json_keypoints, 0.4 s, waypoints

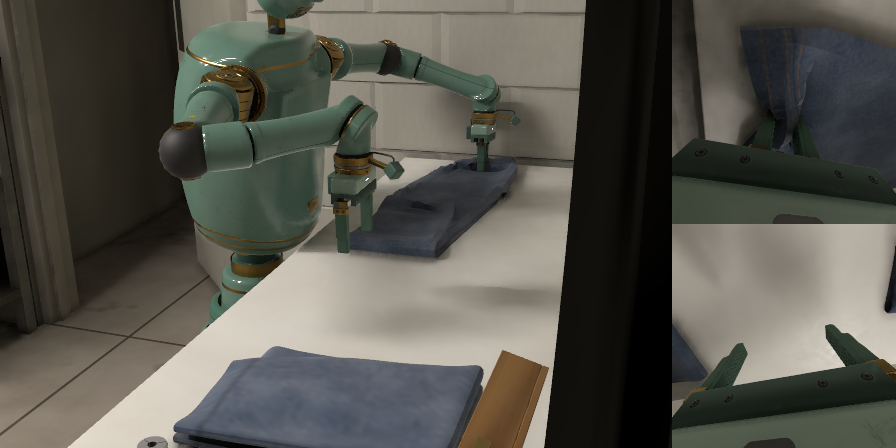R 390 -355 149, 0 -1 -100, 0 -100 1, 110. L 414 594 15, 1 -13 -99, 0 -99 13, 23. Base. Camera 921 -1752 700, -36 87 -33, 93 36 -4
{"right": {"points": [390.2, -354.2, 269.1, 389.8, -290.0, 148.7, 389.9, -419.9, 149.5]}, "left": {"points": [412.3, 610.4, 134.1, 414.0, 572.9, 18.1, 413.9, 615.8, 12.3]}, "base": [0.0, 0.0, 0.000]}

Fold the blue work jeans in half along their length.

{"right": {"points": [390.7, -353.5, 269.2, 390.3, -289.4, 148.7, 390.4, -419.3, 149.6]}, "left": {"points": [411.8, 611.5, 129.6, 413.6, 572.9, 14.9, 413.6, 604.6, 8.8]}}
